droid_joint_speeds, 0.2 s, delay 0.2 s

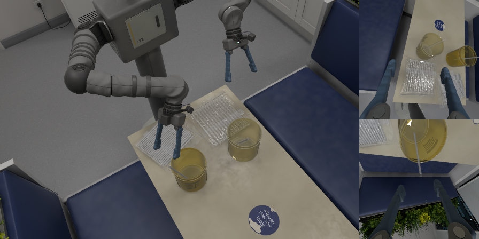R joints 111 26 -117 98 -143 113 -77, 615 -232 1029, 35 -51 -78, 91 38 16, 81. L joints 122 63 -119 134 89 -69 -82, 502 219 1049, 54 -18 -82, -4 -98 20, 124. Camera 1215 -394 2092, -53 21 -82, 53 84 -13

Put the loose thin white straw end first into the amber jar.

[0.01, 0.01, 0.00, 0.01, 0.00, 0.00, 0.00, 0.00, 0.00, 0.00, 0.00, 0.00, 0.00, 0.00, 0.01, 0.00]
